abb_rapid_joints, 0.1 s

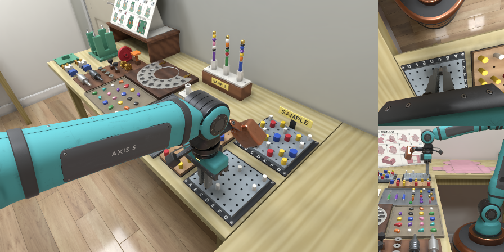R joints -2 -16 121 0 75 -3, 480 16 33, 0 0 -100, -8 100 0, 10. Camera 232 -296 565, 42 64 -65, 80 -59 -6
MoveAbsJ [-2.2,-16.3,121.3,0.0,74.8,-2.5], vmax, fine, tool0;
g_MoveTo 9.6;

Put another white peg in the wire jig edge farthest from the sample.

MoveAbsJ [-2.3,-16.2,121.6,0.0,74.4,-2.4], vmax, fine, tool0;
g_MoveTo 0.0;
